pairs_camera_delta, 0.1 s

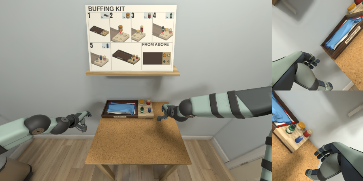R 186 156 601, 1 69 72, 1 -72 69, 41, tips 12 12 105, 18 66 105, 4 66 106, -11 66 102. L -309 193 580, 1 66 75, -1 75 -66, 60, tips 13 -3 105, 18 -75 106, 3 -75 106, -11 -75 102. Base. Head 0 38. Camera 634, 0 -79 -62

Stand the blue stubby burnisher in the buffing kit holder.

R: position x=+29 y=+19 z=-29 rotation rx=-0.2 ry=+0.1 rz=-0.1 grip=+1 thumb thumb_x=+0 thumb_y=-1 thumb_z=+0 index index_x=+0 index_y=-1 index_z=+0 ring ring_x=+0 ring_y=+0 ring_z=+0 | L: position x=+0 y=+0 z=+0 grip=-1 thumb thumb_x=+0 thumb_y=-1 thumb_z=+0 index index_x=+0 index_y=+0 index_z=+0 middle middle_x=+0 middle_y=+0 middle_z=+0 ring ring_x=+0 ring_y=+0 ring_z=+0 | base forward=+0 left=+0 turn_left=+0.0 | head pan=-0.2 tilt=+0.1
